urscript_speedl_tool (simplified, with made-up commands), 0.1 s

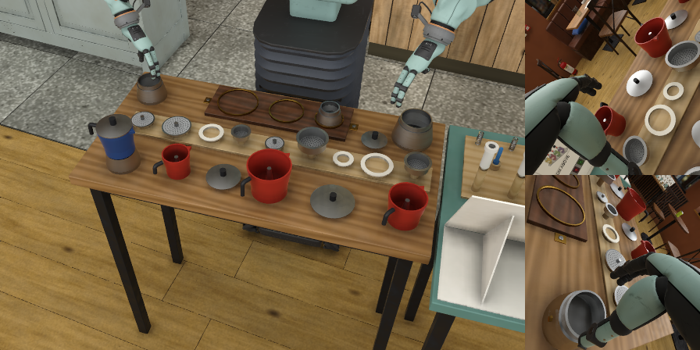R -313 889 1244, 1 100 0, 55 -1 -83, 76, tips 13 -5 105, 18 84 106, 4 84 105. L 316 777 992, 0 100 0, 62 0 78, 81, tips 13 31 89, 18 -110 90, 3 -111 91. Base. Camera 1788, -1 73 69, 100 1 0

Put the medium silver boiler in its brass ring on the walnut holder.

right: speedl(in_tool([-0.005, -0.007, 0.006, 0.00, 0.00, 0.00]), a=5)
right: rq_move(14)
right: set_thumb([0.000, 0.000, 0.000])
right: set_index([0.000, 0.000, 0.000])
right: set_middle([0.000, 0.000, 0.000])
left: speedl(in_tool([0.000, 0.000, 0.000, 0.00, 0.00, 0.00]), a=5)
left: rq_move(0)
left: set_thumb([0.000, 0.000, 0.000])
left: set_index([0.000, 0.000, 0.000])
left: set_middle([0.000, 0.000, 0.000])
set_base([0.000, 0.000, 0.00])
